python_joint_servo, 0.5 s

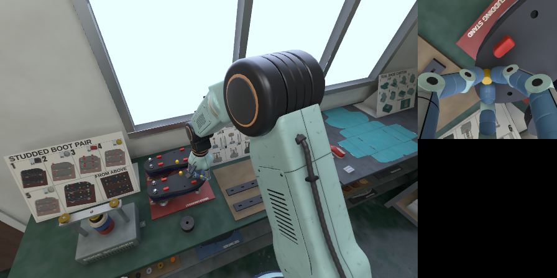R joints -7 29 108 -1 38 -8, 469 58 147, 0 0 -100, 96 26 0, 9, tips 0 -13 145, 10 6 146, -10 6 145. Torso joints 309. Base. Camera 48 181 767, 69 -26 -68, -35 -94 0
arm.servo_j([-0.119, 0.500, 1.881, -0.012, 0.666, -0.137])
arm.gripper.move(0.009)
arm.move_thumb(0.000, -0.013, 0.145)
arm.move_index(0.010, 0.006, 0.146)
arm.move_middle(-0.010, 0.006, 0.145)
torso.move(0.309)
base.move(0.000, 0.000, 0.000)

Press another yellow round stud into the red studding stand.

arm.servo_j([-0.115, 0.484, 1.882, -0.012, 0.679, -0.142])
arm.gripper.move(0.016)
arm.move_thumb(0.000, -0.017, 0.145)
arm.move_index(0.013, 0.008, 0.146)
arm.move_middle(-0.013, 0.008, 0.146)
